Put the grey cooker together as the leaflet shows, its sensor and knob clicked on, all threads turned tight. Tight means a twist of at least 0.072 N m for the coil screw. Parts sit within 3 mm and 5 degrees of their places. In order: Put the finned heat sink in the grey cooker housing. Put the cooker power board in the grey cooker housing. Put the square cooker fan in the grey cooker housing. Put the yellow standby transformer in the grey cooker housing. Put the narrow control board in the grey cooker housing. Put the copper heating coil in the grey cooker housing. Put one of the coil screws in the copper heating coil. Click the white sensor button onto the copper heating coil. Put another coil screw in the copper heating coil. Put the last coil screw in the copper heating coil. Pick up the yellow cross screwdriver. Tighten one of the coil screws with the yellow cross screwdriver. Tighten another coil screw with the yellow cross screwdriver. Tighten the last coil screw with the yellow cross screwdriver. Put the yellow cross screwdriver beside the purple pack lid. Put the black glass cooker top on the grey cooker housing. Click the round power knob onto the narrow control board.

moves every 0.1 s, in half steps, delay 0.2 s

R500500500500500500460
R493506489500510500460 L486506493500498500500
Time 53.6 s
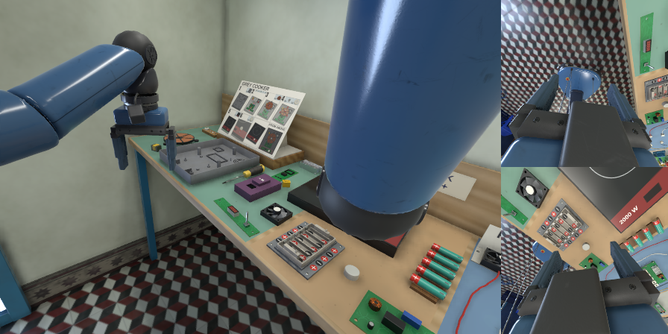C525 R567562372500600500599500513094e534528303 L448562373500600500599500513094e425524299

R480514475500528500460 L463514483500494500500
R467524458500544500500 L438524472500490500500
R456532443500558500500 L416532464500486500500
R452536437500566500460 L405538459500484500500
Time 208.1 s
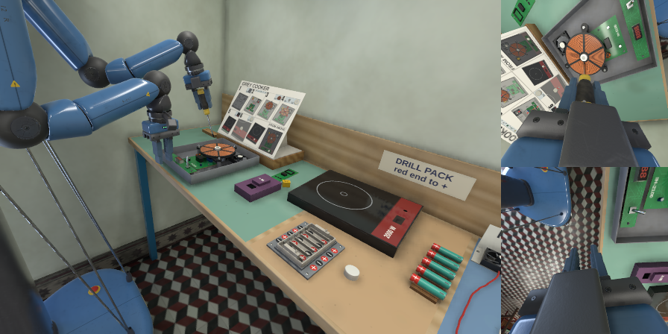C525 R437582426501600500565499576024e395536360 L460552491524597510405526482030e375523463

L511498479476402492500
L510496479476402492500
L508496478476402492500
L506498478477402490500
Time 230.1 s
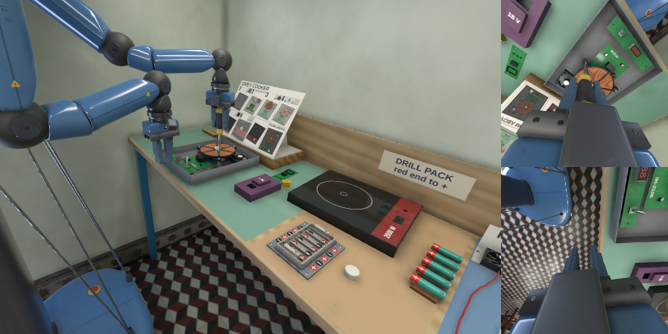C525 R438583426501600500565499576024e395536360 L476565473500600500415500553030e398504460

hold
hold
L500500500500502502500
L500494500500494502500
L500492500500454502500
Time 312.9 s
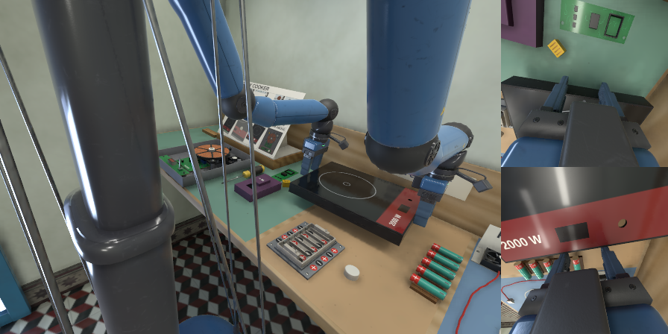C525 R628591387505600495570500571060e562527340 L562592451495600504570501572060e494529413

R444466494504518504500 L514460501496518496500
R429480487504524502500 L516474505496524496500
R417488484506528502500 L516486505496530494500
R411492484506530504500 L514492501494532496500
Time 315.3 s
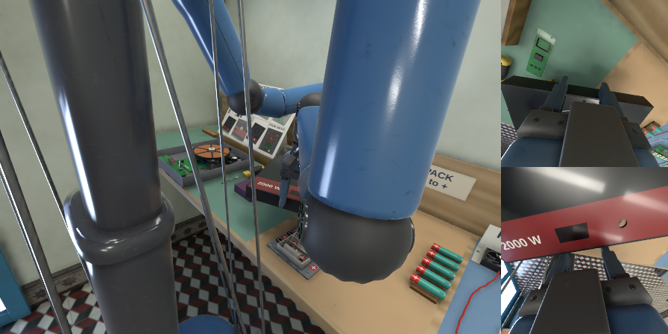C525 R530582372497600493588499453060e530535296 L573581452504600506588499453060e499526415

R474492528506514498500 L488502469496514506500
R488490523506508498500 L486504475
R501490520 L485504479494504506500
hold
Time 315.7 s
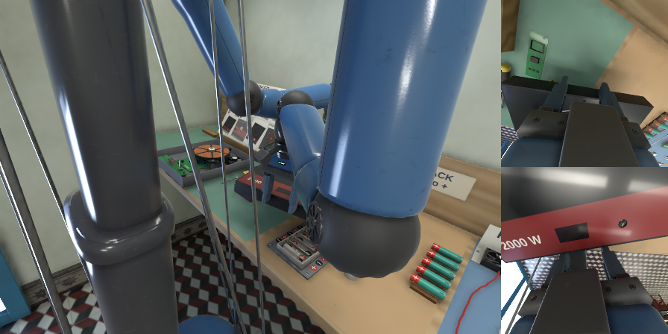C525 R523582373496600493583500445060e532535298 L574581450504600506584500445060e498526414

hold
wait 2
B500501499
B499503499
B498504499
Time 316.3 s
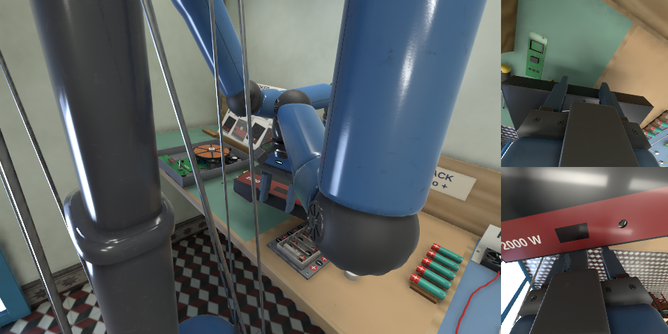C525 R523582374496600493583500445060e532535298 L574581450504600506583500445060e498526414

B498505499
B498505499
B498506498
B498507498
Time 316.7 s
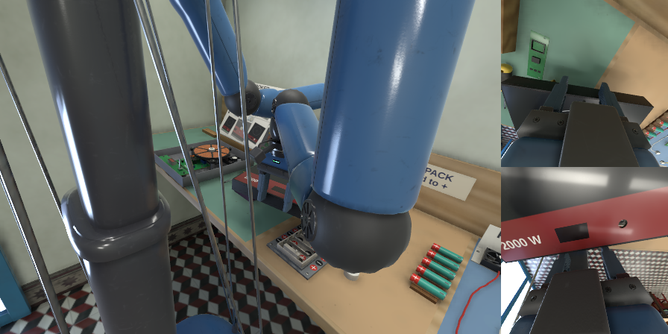C525 R521582375496600493583500444060e529535299 L572581450504600506583500444060e497526415

B497508498
B497509498
B497509497
B497509497
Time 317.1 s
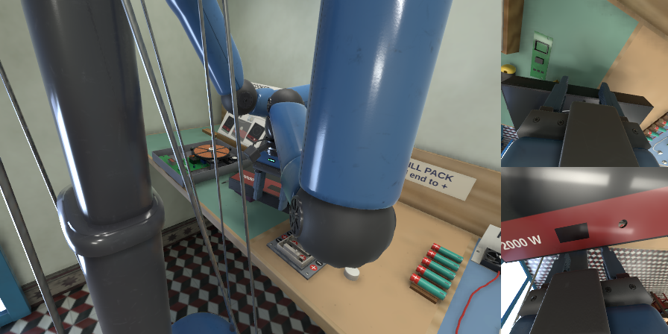C525 R518582376496600493583500444060e526535301 L570581452504600506583500444060e494526417

B496509498
B496510498
B497510497
B497510497
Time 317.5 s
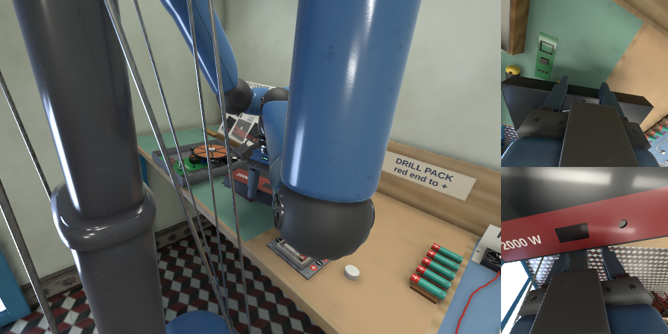C525 R514582378496600493582500443060e522535303 L567581453504600506582500443060e491526419

B497510497
B496510497
B497509498
B497508498
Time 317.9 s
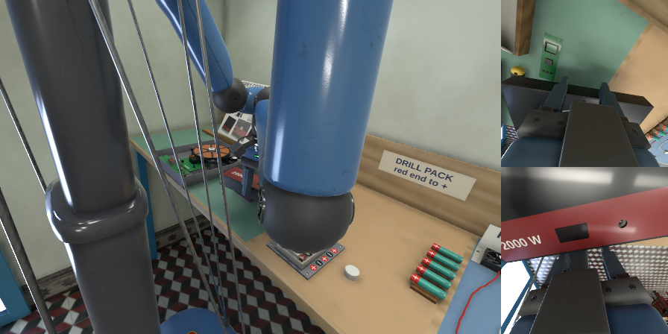C525 R510582380496600493582500442060e517535305 L564581455504600506582500442060e488526421

B497508498
B497507498
B498506498
B498506498
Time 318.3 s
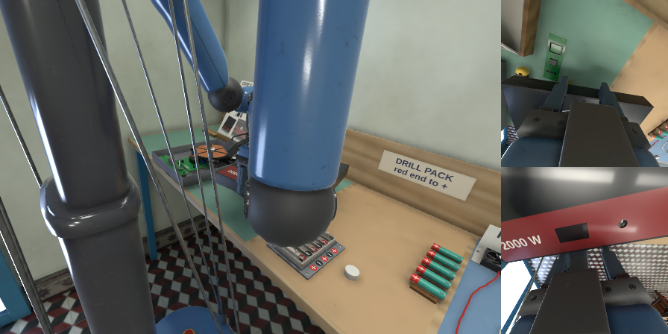C525 R508582382496600494581500442060e514535306 L561581456504600506581500442060e485526423

B498505499
B499504499
B499503499
hold
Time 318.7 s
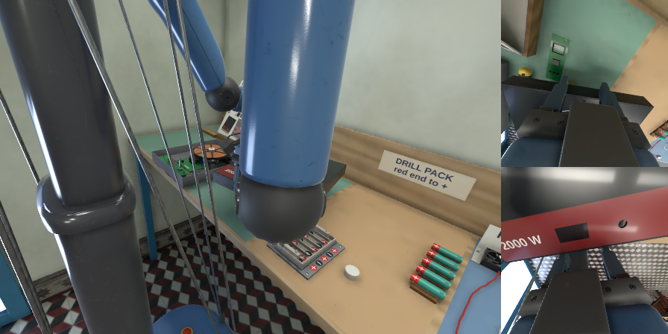C525 R506582383496600494581500441060e512535307 L560581457504600506581500442060e483526424

hold
hold
B500501500
B499503499
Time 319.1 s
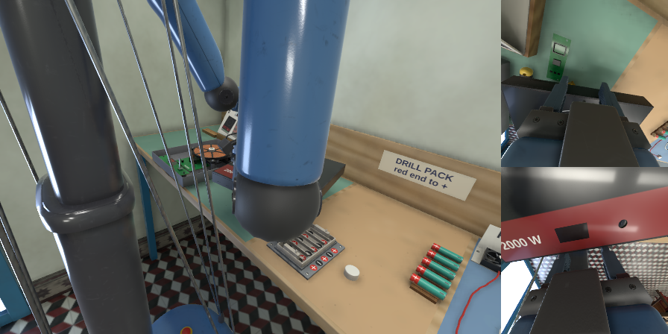C525 R506582383496600494581500441060e511535307 L559581457504600506581500442060e483526424

B499504499
B498505499
B498506499
B498507498
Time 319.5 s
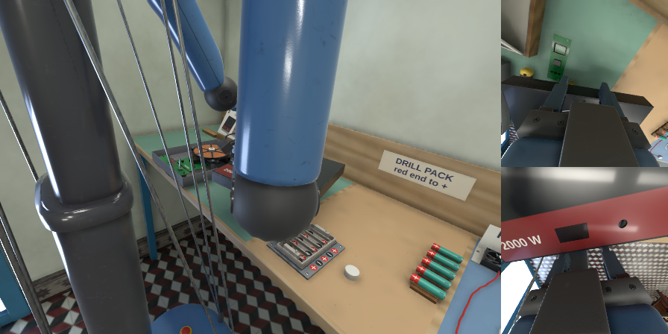C525 R504582384495600494581500441060e510535308 L559581458504600506581500441060e482526425

B498507498
B497507498
B497508498
B497509497
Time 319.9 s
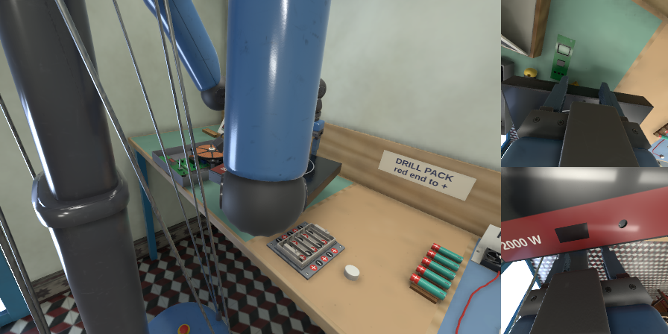C525 R502582385495600494581500441060e507535310 L556581459504600506581500441060e479526427

B497510497
B496510497
B496510498
B496510497
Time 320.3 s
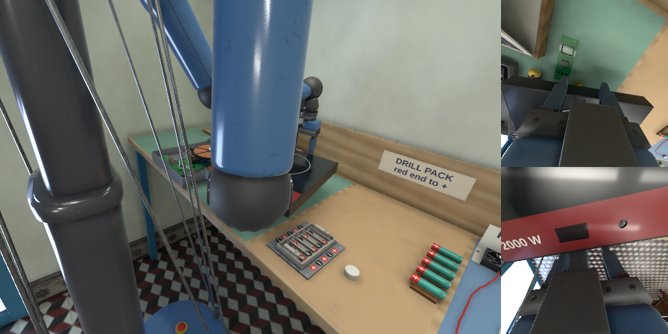C525 R498582387495600494580500440060e503535312 L553581460504600506580500440060e476526429

B497509497
B497509497
B497509498
B497509498
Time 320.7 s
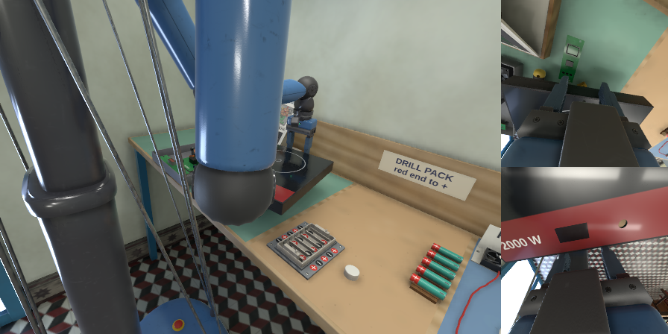C525 R494582389495600494579500439060e499535314 L550581462504600506580500439060e473526431

B497509498
B497508498
B497507498
B498506498
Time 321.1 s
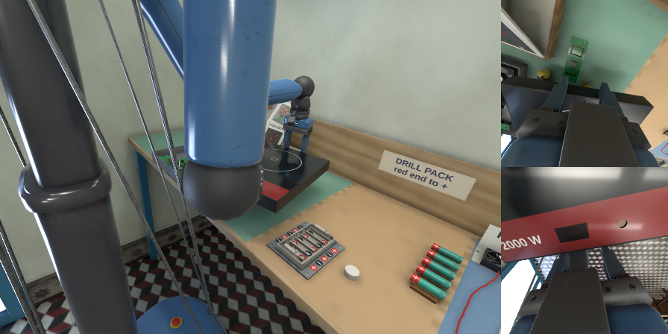C525 R491582391495600494579500439060e495535316 L547581464504600506579500439060e470526433

B498506498
B498505499
B499503499
B499502499
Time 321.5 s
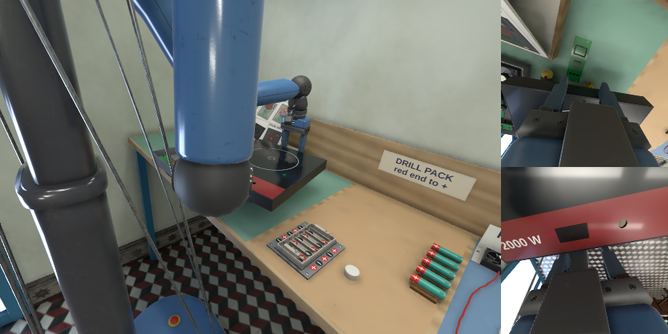C525 R489582392495600494579500438060e492535317 L546581464504600506579500439060e468526434

hold
hold
B500501500
B500502500
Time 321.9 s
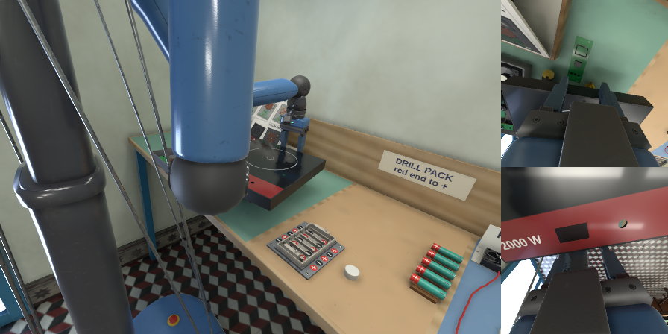C525 R489582393495600494579500438060e492535317 L546581465504600506579500438060e468526435

R509492519 B499503499
B499504499
B498505499
B498506499
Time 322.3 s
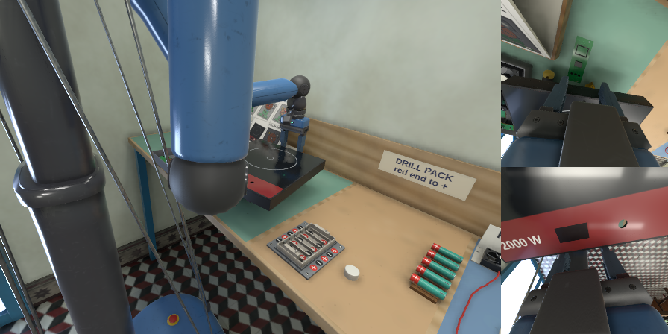C525 R488582394495600494579500438060e491535318 L545581465504600506579500438060e467526435

B497506498
B497507498
B497508498
B498509497
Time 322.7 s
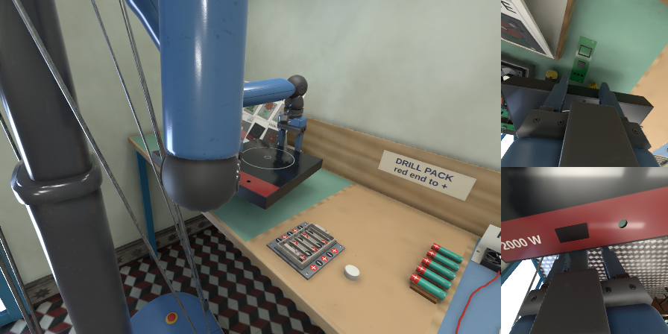C525 R486582395495600494578500438060e488535319 L543581466504600506578500438060e465526437

B497509497
B497509497
B496510498
B497510498
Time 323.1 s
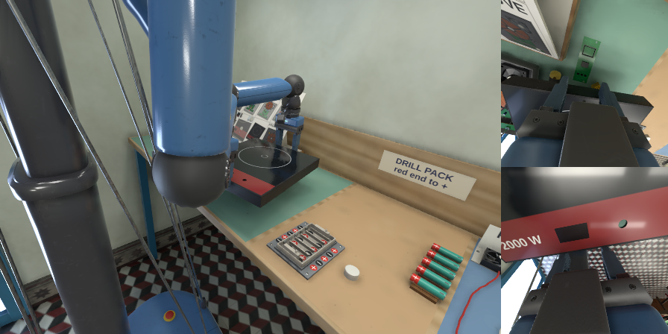C525 R482582397495600494578500437060e484535321 L540581468504600506578500437060e462526439

B496510497
B497509497
B497509497
B497509498
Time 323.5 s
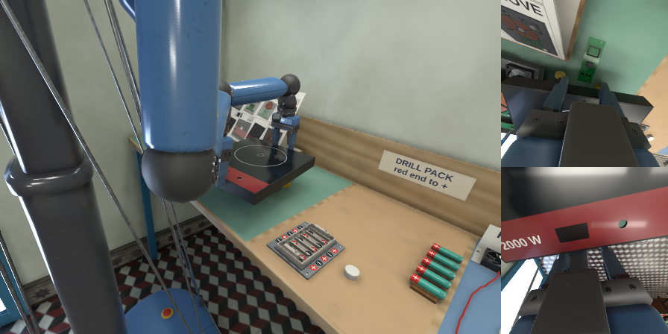C525 R479582399495600494577500436060e480535323 L537581470505600506577500437060e459526442

B496509498
B497509498
B497508497
B498507498
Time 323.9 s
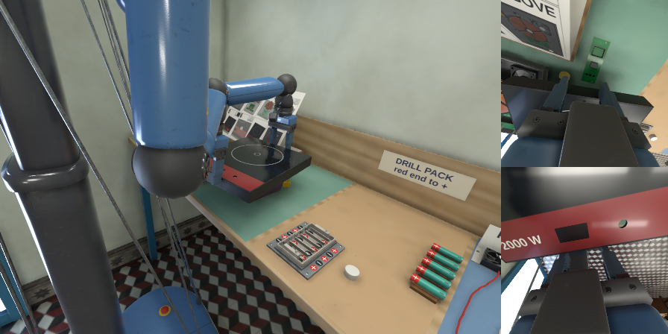C525 R475582401495600494577500436060e476535326 L534581472505600505577500436060e456526444

B498507498
B498506499
B498505499
B499503499
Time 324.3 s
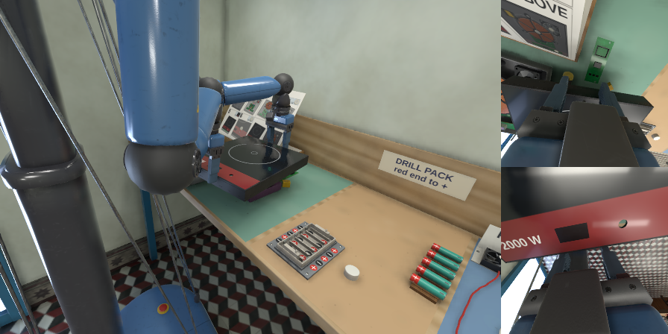C525 R473582403495600494576500436060e473535327 L533581473505600505577500436060e454526446

B499502499
B499502499
hold
hold
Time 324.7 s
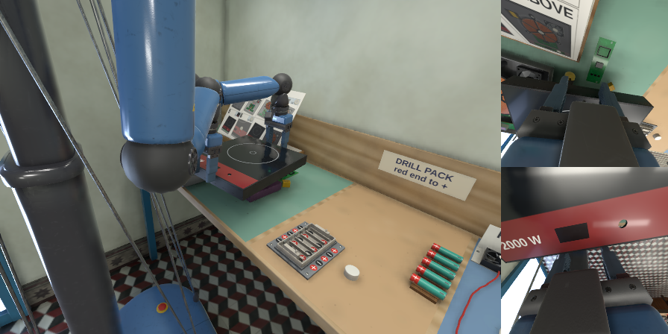C525 R472582403495600494576500435060e472535328 L532581473505600505576500435060e453526446

B500501500
B499502500
B499504499
B498505499
